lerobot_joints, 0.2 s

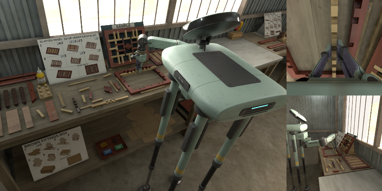R joints 46 104 -81 112 -74 92 -33, 662 95 47, 0 0 -100, 98 19 0, 13. Torso joints 577. Base. Camera -547 612 861, 70 -34 -63, -35 -93 11
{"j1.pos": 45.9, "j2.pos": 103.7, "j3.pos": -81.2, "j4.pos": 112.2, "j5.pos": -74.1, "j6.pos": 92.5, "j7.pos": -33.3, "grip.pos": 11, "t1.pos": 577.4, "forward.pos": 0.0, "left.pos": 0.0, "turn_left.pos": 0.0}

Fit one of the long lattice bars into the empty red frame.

{"j1.pos": 45.9, "j2.pos": 103.5, "j3.pos": -81.5, "j4.pos": 112.7, "j5.pos": -74.4, "j6.pos": 92.1, "j7.pos": -32.8, "grip.pos": 0, "t1.pos": 577.4, "forward.pos": -0.1, "left.pos": 0.0, "turn_left.pos": 0.0}
